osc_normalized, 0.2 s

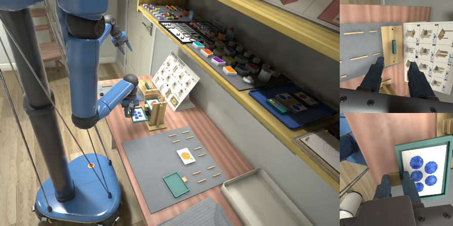R 297 -55 135, 0 0 -100, 100 -7 0, 25. L 421 380 309, 53 0 -85, 82 -23 51, 46. Base. Camera -29 -920 954, 44 63 -64, 88 -44 17

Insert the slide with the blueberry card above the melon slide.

[0.083, 0.246, 0.143, -0.003, -0.002, 0.007, 0.57, 0.000, 0.000, 0.000, 0.000, 0.000, 0.000, 0.03, 0.000, 0.000, 0.000]
